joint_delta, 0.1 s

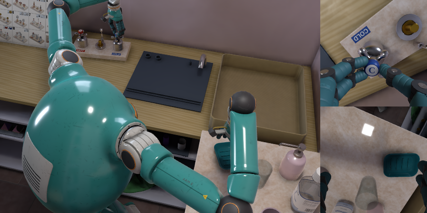R joints 10 94 42 127 -67 111 166, 303 -382 254, 0 1 -100, 50 87 0, 126, tips 0 -75 146, 12 74 147, -12 74 147. L joints 86 91 -71 70 -78 84 92, 509 555 130, 0 -1 -100, -5 100 -1, 15, tips 0 16 145, 12 -16 146, -12 -16 146. Torso joints 425. Base. Camera -314 -738 1187, 45 51 -73, 76 -65 1

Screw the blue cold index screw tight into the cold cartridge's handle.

R500500500500500500500500t500500500i500500500m500500500 L489495517496493507210486t500488496i500508497m500509497
